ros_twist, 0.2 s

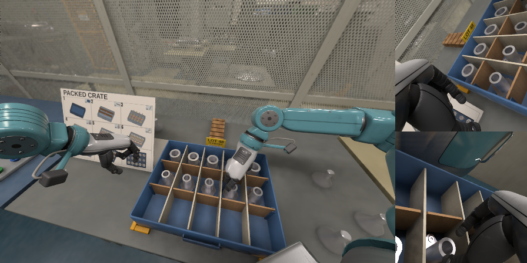R 314 -200 950, 0 1 -100, -41 91 1, 21, tips 14 22 124, 15 69 126, 7 45 63. L 439 101 1017, -1 0 -100, -54 84 1, 20, tips 15 -22 124, 15 -71 125, 7 -43 74. Base. Head -18 41. Camera 156 -26 1350, 71 -24 -66, -31 -95 0

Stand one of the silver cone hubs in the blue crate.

right_twist: {linear: {x: 0.048, y: -0.010, z: 0.174}, angular: {x: 0.01, y: -0.01, z: -0.18}}
right_gripper: {position: 0.020}
right_thumb: {thumb_x: 0.005, thumb_y: 0.008, thumb_z: 0.000}
right_index: {index_x: 0.000, index_y: 0.000, index_z: 0.000}
right_middle: {middle_x: 0.000, middle_y: -0.009, middle_z: 0.033}
left_twist: {linear: {x: 0.000, y: 0.000, z: 0.000}, angular: {x: 0.00, y: 0.00, z: 0.00}}
left_gripper: {position: 0.020}
left_thumb: {thumb_x: 0.000, thumb_y: 0.000, thumb_z: 0.000}
left_index: {index_x: 0.000, index_y: 0.000, index_z: 0.000}
left_middle: {middle_x: 0.000, middle_y: 0.000, middle_z: 0.000}
cmd_vel: {linear: {x: 0.000, y: 0.000}, angular: {z: 0.00}}
head: {pan: 0.00, tilt: 0.00}
